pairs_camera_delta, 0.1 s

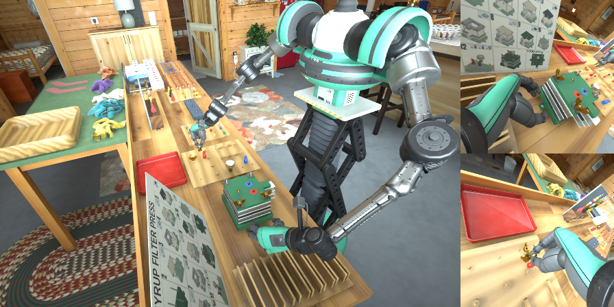R -142 -40 1134, 3 82 57, -89 -24 39, 0, tips 15 39 124, 22 51 126, 6 45 63, -10 42 57, -22 41 51. L 109 219 771, 1 -3 100, 96 -27 -2, 45, tips 15 -17 124, 24 -77 125, 7 -77 125, -10 -40 66, -21 -40 59. Base. Camera 719, -5 -81 -58

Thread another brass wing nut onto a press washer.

R: position x=+12 y=+11 z=-29 rotation rx=-1.4 ry=-13.0 rz=-9.2 thumb thumb_x=+5 thumb_y=+14 thumb_z=-5 index index_x=-3 index_y=-15 index_z=-7 middle middle_x=+0 middle_y=+0 middle_z=+0 ring ring_x=+0 ring_y=+1 ring_z=-1 little little_x=+0 little_y=+0 little_z=-1 | L: position x=+0 y=+0 z=+0 grip=+1 thumb thumb_x=+0 thumb_y=+0 thumb_z=+0 middle middle_x=+0 middle_y=+0 middle_z=+0 ring ring_x=+0 ring_y=+0 ring_z=+0 little little_x=+0 little_y=+0 little_z=-1 | base forward=+0 left=+0 turn_left=+0.0
